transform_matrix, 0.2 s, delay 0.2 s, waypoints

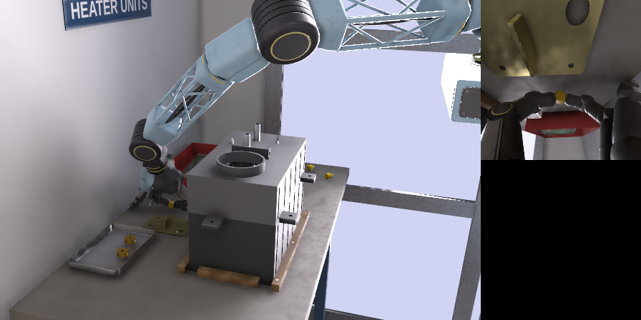R 852 28 18, 3 -50 -86, 100 -4 6, 13, tips 0 -21 157, 30 112 167, 0 16 160, -30 111 167. Base. Camera 276 1221 651, 28 -89 -35, -95 -30 2
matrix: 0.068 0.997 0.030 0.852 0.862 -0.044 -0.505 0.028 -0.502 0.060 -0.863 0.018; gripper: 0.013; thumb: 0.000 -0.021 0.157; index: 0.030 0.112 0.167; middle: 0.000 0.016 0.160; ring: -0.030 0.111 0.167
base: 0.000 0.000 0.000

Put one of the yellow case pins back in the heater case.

matrix: 0.056 0.998 0.010 0.850 0.859 -0.043 -0.510 0.027 -0.508 0.037 -0.860 0.033; gripper: 0.001; thumb: 0.000 -0.015 0.155; index: 0.030 0.109 0.170; middle: 0.000 0.006 0.155; ring: -0.030 0.103 0.172
base: 0.001 0.000 0.000
